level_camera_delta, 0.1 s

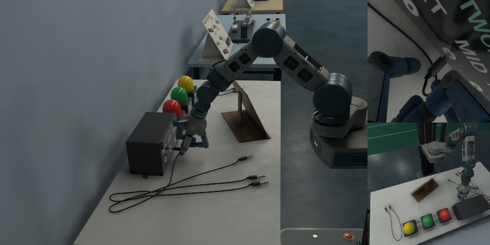R -49 782 1379, -39 91 12, 15 -7 99, 28, tips 0 -29 158, -24 0 99, 0 18 158, -21 0 125. Base. Camera 833, -3 44 90, 100 6 0

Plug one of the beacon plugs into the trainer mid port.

R502500498500500501499t500500501i500500500m500500500r501500500
